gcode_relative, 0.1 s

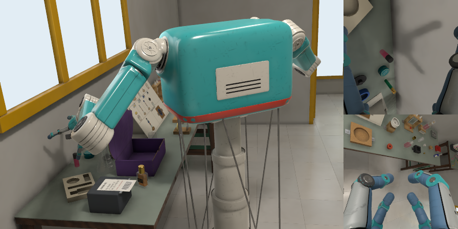R 525 -299 349, 74 15 -66, 32 -94 14, 36, tips 0 -24 123, 25 0 123, 0 25 123, -25 0 123. L 270 537 160, 59 36 -72, -23 93 27, 126, tips 0 92 109, 93 0 110, 0 -93 110, -93 0 110. Base. Camera -1189 592 685, 90 -29 -31, -33 -94 -8

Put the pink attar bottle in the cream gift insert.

T1 G91 G1 X0.0 Y0.0 Z0.0 A0.0 B0.0 C0.0 S35.9
T2 G91 G1 X6.0 Y-2.5 Z0.5 A1.2 B-0.7 C-1.2 S126.1
